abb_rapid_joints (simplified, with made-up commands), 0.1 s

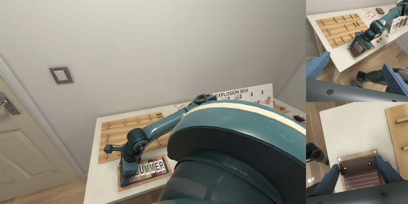R joints 35 65 -68 132 -131 61 13, 329 -178 39, 22 30 -93, 80 -60 0, 75. L joints 48 35 -25 130 -85 87 0, 345 49 337, 4 -79 -61, -98 -15 14, 110. Torso joints 449. Base. Camera 83 -70 570, 50 -65 -57, -79 -61 0
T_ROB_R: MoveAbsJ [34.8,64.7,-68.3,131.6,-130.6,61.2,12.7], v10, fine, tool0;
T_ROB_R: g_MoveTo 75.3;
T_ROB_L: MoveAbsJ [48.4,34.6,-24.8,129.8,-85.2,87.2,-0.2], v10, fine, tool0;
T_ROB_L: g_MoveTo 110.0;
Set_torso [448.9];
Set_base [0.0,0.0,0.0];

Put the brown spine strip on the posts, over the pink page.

T_ROB_R: MoveAbsJ [34.1,64.4,-68.6,130.8,-131.4,60.6,12.5], v50, fine, tool0;
T_ROB_R: g_MoveTo 65.5;
Set_base [-0.1,0.1,0.0];
